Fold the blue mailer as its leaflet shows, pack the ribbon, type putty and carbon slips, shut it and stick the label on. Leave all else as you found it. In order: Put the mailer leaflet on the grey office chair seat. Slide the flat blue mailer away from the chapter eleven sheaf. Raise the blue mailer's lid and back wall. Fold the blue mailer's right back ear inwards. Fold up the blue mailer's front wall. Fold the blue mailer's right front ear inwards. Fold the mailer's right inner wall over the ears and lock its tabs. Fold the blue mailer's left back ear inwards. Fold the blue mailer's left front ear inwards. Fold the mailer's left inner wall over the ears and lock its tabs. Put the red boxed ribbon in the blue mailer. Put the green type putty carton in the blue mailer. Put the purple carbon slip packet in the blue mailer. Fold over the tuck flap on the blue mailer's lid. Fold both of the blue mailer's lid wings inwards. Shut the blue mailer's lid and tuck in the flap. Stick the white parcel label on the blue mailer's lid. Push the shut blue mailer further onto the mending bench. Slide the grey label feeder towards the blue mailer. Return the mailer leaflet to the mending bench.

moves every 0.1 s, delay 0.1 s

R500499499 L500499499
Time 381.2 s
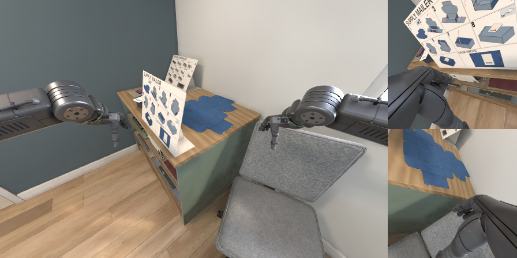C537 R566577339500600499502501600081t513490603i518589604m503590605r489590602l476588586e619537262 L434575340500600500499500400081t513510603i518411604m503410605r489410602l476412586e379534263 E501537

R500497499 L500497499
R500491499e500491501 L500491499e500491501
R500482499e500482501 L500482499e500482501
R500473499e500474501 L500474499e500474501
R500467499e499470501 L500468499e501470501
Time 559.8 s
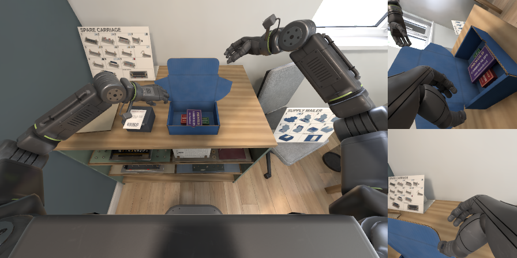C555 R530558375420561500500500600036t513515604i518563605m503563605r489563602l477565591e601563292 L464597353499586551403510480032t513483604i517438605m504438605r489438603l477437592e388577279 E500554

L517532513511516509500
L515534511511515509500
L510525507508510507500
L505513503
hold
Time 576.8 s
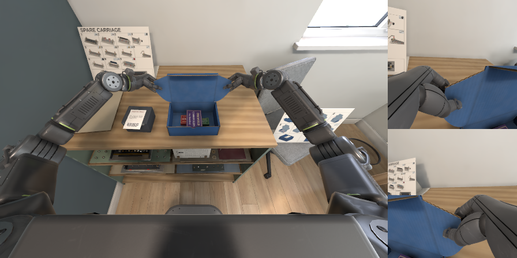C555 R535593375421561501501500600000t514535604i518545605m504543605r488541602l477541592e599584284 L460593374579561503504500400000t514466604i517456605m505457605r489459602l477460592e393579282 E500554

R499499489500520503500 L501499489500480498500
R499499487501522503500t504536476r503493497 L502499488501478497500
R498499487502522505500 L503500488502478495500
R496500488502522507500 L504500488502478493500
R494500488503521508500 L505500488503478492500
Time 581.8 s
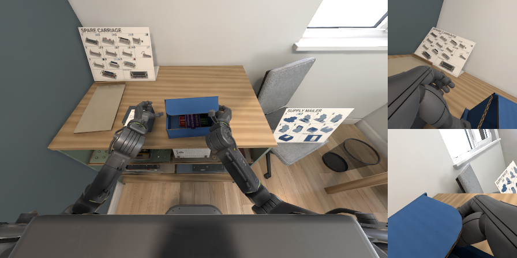C555 R524605352462539583591499542000t514535604i518546605m504545606r489542603l477541592e562623254 L459593346558545568570515430060t512497604i517424606m503425605r489424602l477423591e407614250 E500554

L513460515501521512500e469464545
L520462514500521512500
Rr500492495 L527465512500521512500e486464547
L532469510500520513500e493465546
L536474508500520513500
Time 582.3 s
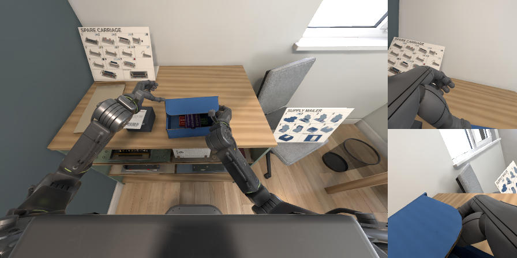C555 R524605352461539583591499542000t514535604i518546605m504545606r490542602l477541592e562623254 L468577351567557548541526413060t512497604i517424606m503425605r489424602l477423591e398599269 E500554

L540479506499520513500
L545486504499520513500
L549492501499520514500
L552499498499520514500
L555505496499520514500
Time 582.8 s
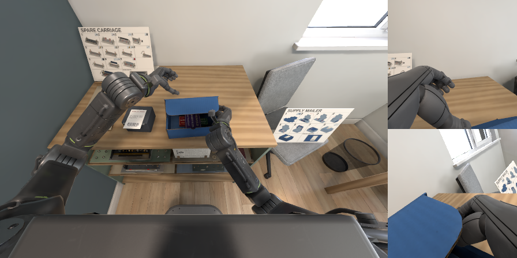C555 R524605352461539583591499542000t514535604i518546605m504545606r489542602l477541592e562623254 L486572352565571528508529405060t512497604i517424606m503425605r489424602l477423590e404590286 E500554

L557512493499520514500
L560519490499520514500
L550523490500516511500t500499500i500501500r500501500l500501501e530495519
L532524495500510507500
L514523500
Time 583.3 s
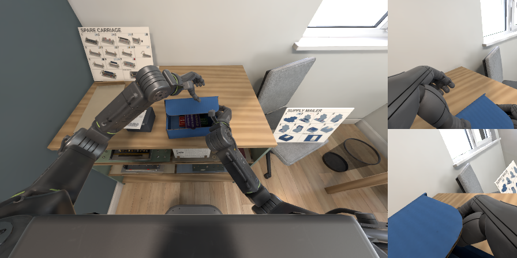C555 R524605352461539583591499542000t514535604i518545605m504545606r489542602l477541592e561623254 L507580349556582511479527406059t512497604i517425606m503425605r489424602l476423591e416588296 E500554

L504521503
Rt501520491i499490496m500491495r501496498 L501517504
Rt501500500i500499500m500499500r500499500
Rt500499500i500501500m500501500r500501500l500501500 L501505501
Rt500499500i500502500m500502500r500502500l500502500
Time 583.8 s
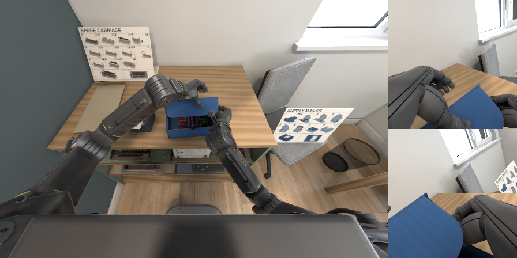C555 R524605352461540583590499543001t515533604i518547605m504546607r489543602l477541592e562623254 L508586350556582510478527406059t513497604i517425606m503425605r489425602l477424591e416590294 E500554

Rt500499499m500502499r500502500l500503500
Rt500498500i500502500m500503500r500503500l500504500 Lt499498500
Rt499491500i500509500m500509500r500510500l500512500 L500500499
Rt498483500i500516499m500513499r500514500l500516500
Rt498481499i499512500m500511499r501511500l500513500 Lt499497501
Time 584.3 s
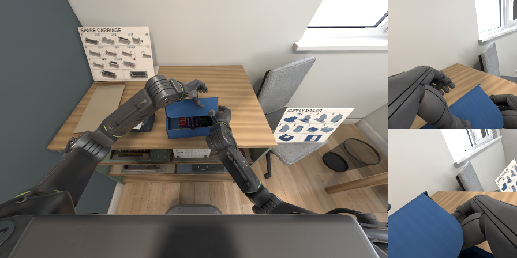C555 R523606352460541582590500543018t514525604i518556605m504555606r489553602l477553592e562623254 L508586350556582510478527406059t513497604i517425606m503425605r489425602l477424591e416590294 E500554

Rt498484499i499505500r501509500l500508500
Rt499490499l500506500
Ri500499500m499501500
R500498496t500495500i500502500m499503500r500504500l500505500 Lt498498500
R501494491t501497500r500503500
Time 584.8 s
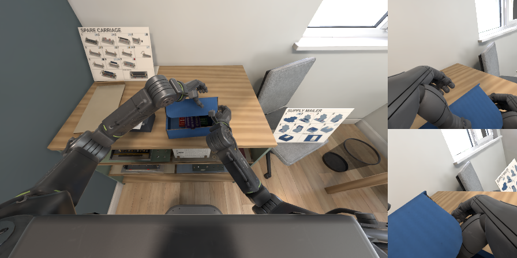C555 R523606352460541582590500544041t512509603i517562605m503562605r490563602l477564592e562623254 L508586350556582510478527406059t513496605i517425606m503425605r489425602l477424591e416590294 E500554

R503491482t501499501m500502500 Lt498498499
R504490473t501502501
R506493473500497497500t500506501i500494500m500494500r500494500l500495500
R508498482501491493500t500512501i500488500m500488500r500488500l500490500e514501479
R510502493501485489500t500513500i500488500m500488500r500488500l500490500e518499480 Lt498498500
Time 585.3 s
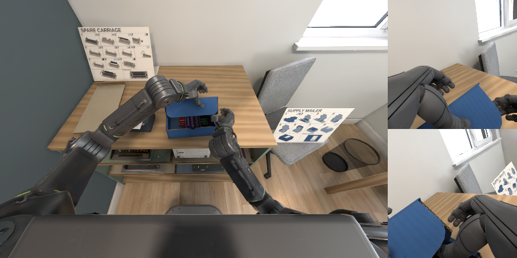C555 R525603343458542581588497547033t512513605i517558605m503559606r490559603l477561592e565624247 L508586350556582510478527406058t513496604i517425606m503425605r489425602l477424591e417590294 E500554

R511504499501482487500t500512500i500494500m500494500r500494500l500495500e526496486
R511503501501481486500t500509500i500498500r500496500l500495500e538490496
R510503503501481485500t501509498i500494499m500496499e546485504
R509502504501481486500t500501500i500498500m500498500e548481509 Lt498499500
R509502505501481486500t500502500m500499500e548477511
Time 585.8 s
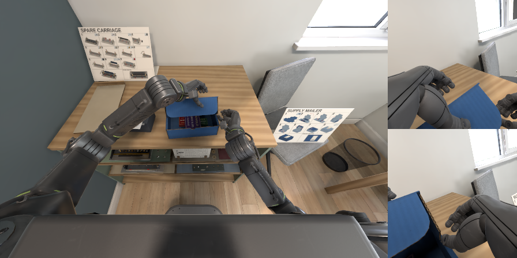C555 R529605344447551568570480569009t513528604i517548605m503550605r490551603l476552592e580620245 L508586350556582510478527406058t513496604i517425606m503425605r489425602l477424591e416590294 E500554

R508501506501481486500t501514496i500494498m500497499e546474513
R507500508502481486500t500501500i500501500m501500500e544471515
R506500509502481486500t500499501m500501500
R506500510502481486500m500501500
R505499510501481486500
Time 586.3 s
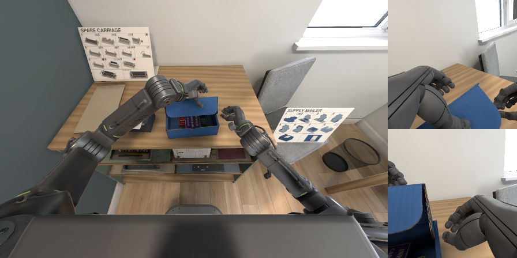C555 R532606347442561553542466584008t513529604i517550605m503550605r490550603l476552592e598608251 L508586350556582511478527406058t512496604i517425606m503425605r489425602l477424591e416590294 E500554

R505499511501481486500t500499500
R504498512502481486500 Lt499500501
R503498514502481486500
R502497515502481486500
R501497515502481486500
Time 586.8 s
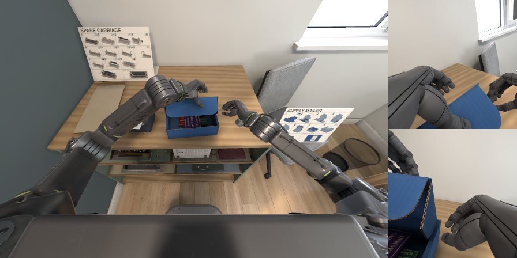C555 R533606352443573538508459591009t513529604i517550605m503550605r490550603l476552592e609592261 L508586350556582511478527406058t512496605i517425606m503425605r489425602l477424591e416590294 E500554

R501497516502481486500
R500497517502481486500
R499497518502481486500 Lt499499499
R498497518502481486500
R497497519502481486500
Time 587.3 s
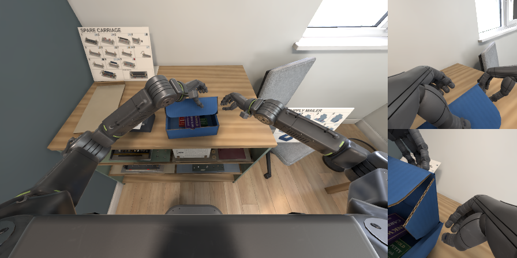C555 R533605359450583525473458587009t513528604i517550605m503550605r490550603l476552592e612576273 L508586350556582511478527406058t512496604i517425606m503425605r489425602l477424591e416590294 E500554

R496497519503481486500
R495497520503481486500
R494498520503481486500
R492498520503481486500
R490499519503480486500
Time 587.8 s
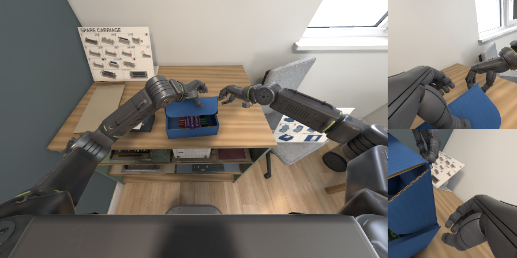C555 R532605368462591515442464573009t513528604i517550605m503550605r490550603l476552592e606568285 L508586350556582511478527406058t512496604i517425606m503425605r489425602l477424591e416590294 E500554

R489501518503480487500
R488502518504480487500
R487504518504481487500
R485505517504481486500
R484508516504481486500
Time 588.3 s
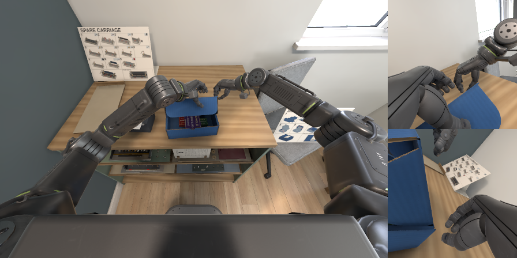C555 R527607376477597511417475550009t513528604i517550605m503550605r490550603l476552592e593568297 L508586350556582511478527406058t512496604i517425606m503425605r489425602l477424591e416590294 E500554

R483511514504480487500
R481513513504480487500
R480516510504480487500 Lt499499501
R477521507504481487500
R476526503504481488500
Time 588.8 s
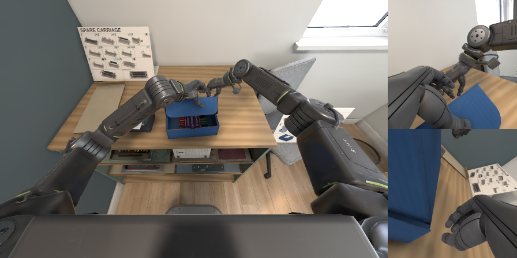C555 R520613382493599511403490522009t513528604i517550605m503550605r490550603l476552592e575568306 L508586350556582511478527406058t513496605i517425606m503425605r489425602l477424591e416590294 E500554

R479523500504484490500
R487515498
hold
R500501498500499499500 Lt498500499
hold
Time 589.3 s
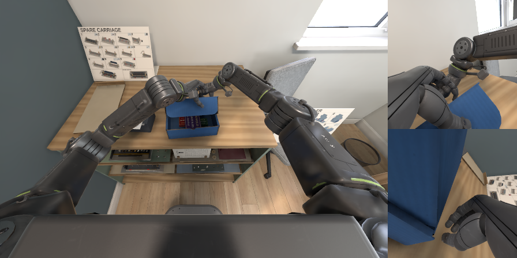C555 R514620382500599514400498507009t513528604i517550605m503550605r490550603l476552592e565568309 L508586349556582511478527406058t513496605i517425606m503425605r489425602l477424591e416590294 E500554

R500499499
hold
hold
R497499494500498500500t500502500i500498500m500498500r500496500l500496500
R493499489500495500500t500505500i500495500m500496500r500494500l500494500 L500501499499500501500t499499500i500501500m500501500r500501500
